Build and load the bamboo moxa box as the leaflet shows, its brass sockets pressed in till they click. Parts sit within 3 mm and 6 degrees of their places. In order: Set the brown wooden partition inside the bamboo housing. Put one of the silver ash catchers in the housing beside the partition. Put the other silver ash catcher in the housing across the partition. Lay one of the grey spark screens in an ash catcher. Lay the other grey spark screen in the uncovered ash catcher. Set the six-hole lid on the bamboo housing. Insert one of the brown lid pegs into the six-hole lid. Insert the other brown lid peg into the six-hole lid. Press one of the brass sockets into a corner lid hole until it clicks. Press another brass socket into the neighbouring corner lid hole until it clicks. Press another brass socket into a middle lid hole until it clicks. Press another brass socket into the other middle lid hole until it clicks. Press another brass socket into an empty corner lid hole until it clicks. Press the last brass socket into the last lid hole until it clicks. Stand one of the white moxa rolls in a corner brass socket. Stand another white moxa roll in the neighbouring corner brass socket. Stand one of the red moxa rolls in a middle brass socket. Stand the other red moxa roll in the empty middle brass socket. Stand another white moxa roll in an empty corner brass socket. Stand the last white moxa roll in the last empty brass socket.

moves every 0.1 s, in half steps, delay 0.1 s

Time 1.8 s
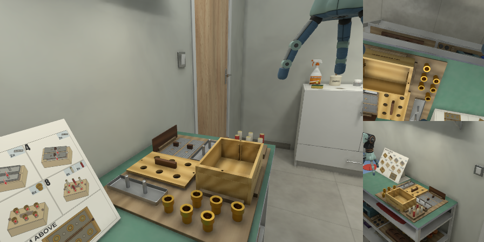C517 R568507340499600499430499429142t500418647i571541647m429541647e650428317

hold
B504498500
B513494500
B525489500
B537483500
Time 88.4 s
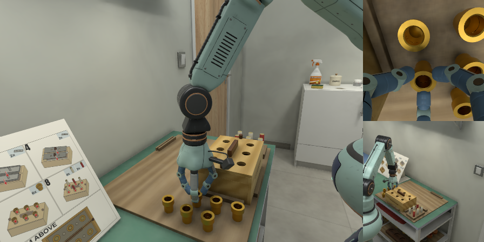C517 R505585359499600500407499463024t500480646i517510646m482511646e557452365

R500488500
R500472500
R501446502
R504424505
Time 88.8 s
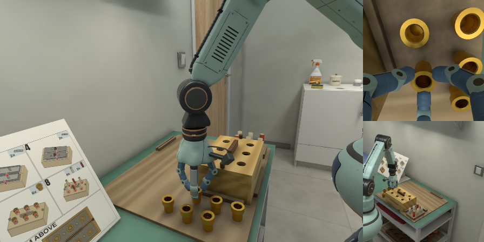C517 R505578360499600500407499463024t500480646i517510646m483511646e560448365

R513412520
R521410540t500522489i472484481m527484482
R532424561
R542446576t500524486i469482477m530482478
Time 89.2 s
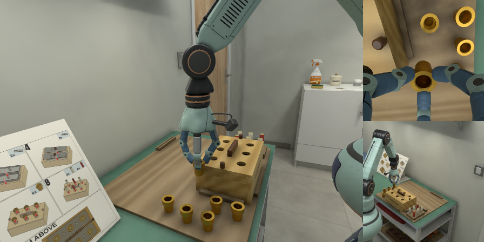C517 R510559368499600500407499463024t500480646i517510646m483511646e572436369

R546466586t500527484i466480473m533480474
R548480592t500528483i465479472m534479473
R550490593
R550498593
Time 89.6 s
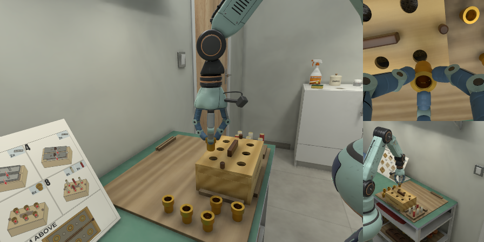C517 R521554387499600499407499463024t500480645i517510646m483511646e582430378

R551500595
R551502595
R546508586
R539518573
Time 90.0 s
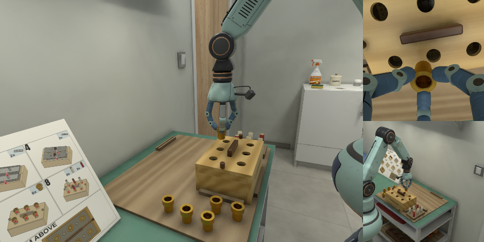C517 R532555408499600499407498463024t500480645i517510646m483511646e588429386

R524522544
R512522521
R503514508t500526485i467481475m532481476
Rt500520490i473484482m525484483
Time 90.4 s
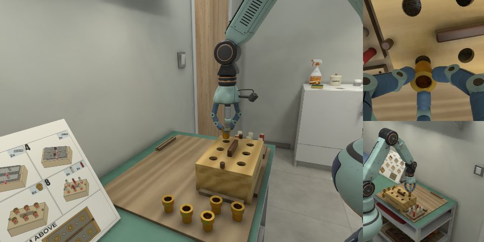C517 R536559414499600500407499463024t500480645i517510646m483511646e587430390

Ri474484483m525485484
hold
Rt500520490
R502506499
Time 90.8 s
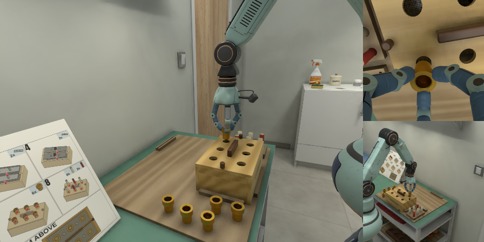C517 R536559414499600500407499463024t500480646i517510646m483511646e587430390

R502510499498500501500
R500514500
R500518500
R500520500
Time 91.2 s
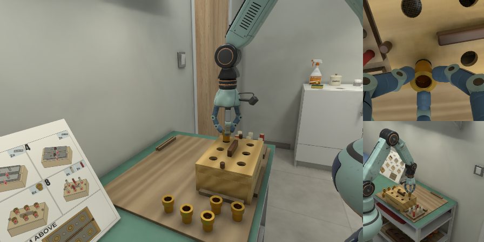C517 R536562414499600499407498463024t500480646i517510646m483511646e585432391

R500520500
R500520500
R500518500
R500512500
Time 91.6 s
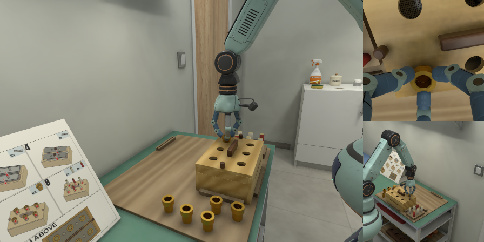C517 R536567414499600499407498463024t500480646i517510646m483511646e583434392

hold
hold
hold
R500506500t500526486i468481476m531481477
R500512500t500527484i466481473m532480475
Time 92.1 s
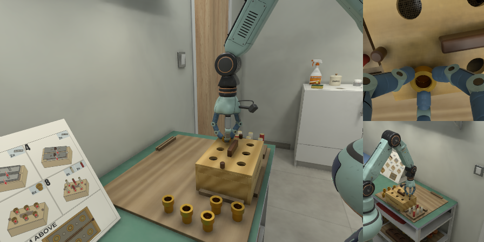C517 R536568414499600499407498463024t500480646i517510646m483511646e582434392

R500518500i466480473
R500526500t500530481i463478468m536478470
R500530500t500534477i460477463m539477464
R500534500t500536474i458475458m542475459
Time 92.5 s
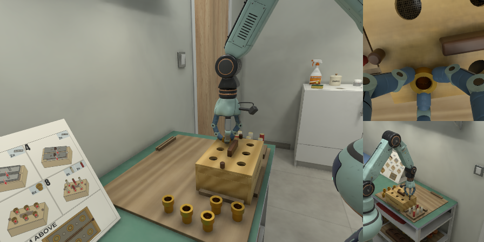C517 R536569414498600500407498463023t500481645i517510645m483511645e581435393

hold
Ri458475459
Rt500535476
hold
Rt500534478i459476463m540476464
R500520500t500531481i462477468m537478468
R500510500t500529483i464479471m535479472
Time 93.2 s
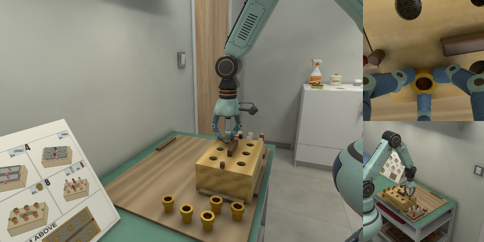C517 R536569414498600500407498463023t500481644i517510645m483511645e581435393

R500498500t500527485i466480474m534480475
R500490500t500526485i467480475m532481476
R500490500t500526486i468481476m532481477
Rt500521489i473484482m526485483
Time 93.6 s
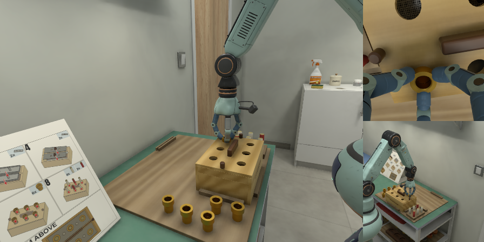C517 R536568414499600499407498463024t500480645i517510645m483510645e582434392

Rt500518492i477487486m522487487
hold
R500500500t500514494i482490490m517490491
R500504500t500505498i494496497m506497497
R500508500t500499500i501500500m499500500
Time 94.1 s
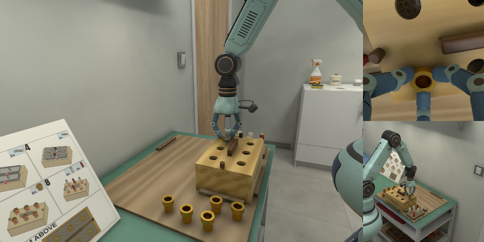C517 R536568414499600499407498463025t500479646i517510646m482510646e582434392

R500506500t500497500i502501500m498501500
Rt500496500i504502500m496502500
Rt500488500i511507500m490506500
R500500500m490506500
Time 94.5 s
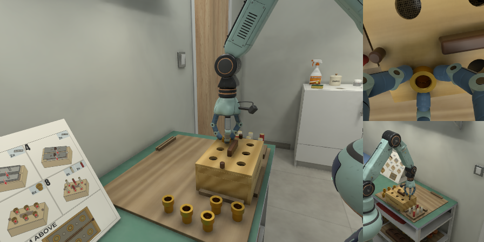C517 R536568414499600499407498463033t500475646i521512646m479512646e581435393

R500490500t500493501m493504501
R500476500i503501501
R500456497i501500500
R498444491
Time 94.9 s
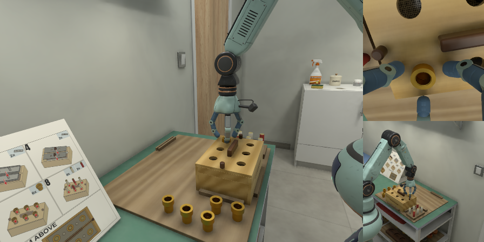C517 R536565414499600499407498463052t500466647i530517647m470517647e585432391

R491452466
R483470442
R475490418
R472504405
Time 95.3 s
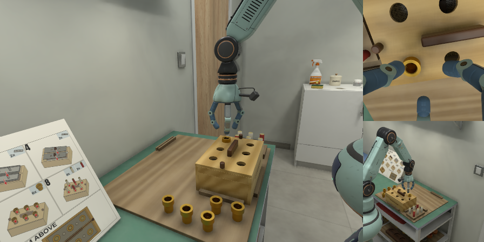C517 R533556405498600499407498463052t500466647i530517646m470517647e587428384

R471512398
R471514398
R473514400
R471514398499500498500
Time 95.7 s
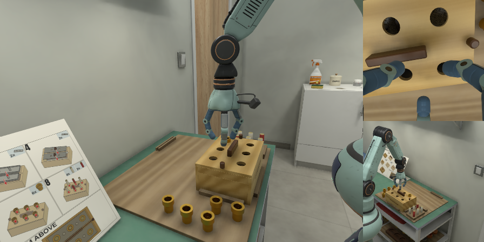C517 R527558383499600500407499463052t500466647i530517646m470517647e582429375

R470518399
R471526404
R476542414
R480560429
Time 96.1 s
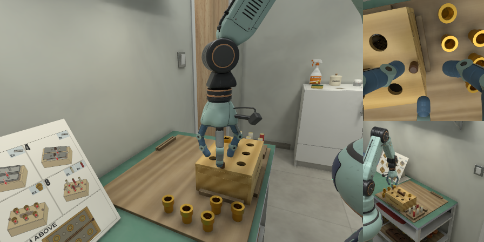C517 R520563361500600500407500463052t500466647i530517646m470517647e574435365

R487570457
R494574482
R499558496
R501536502
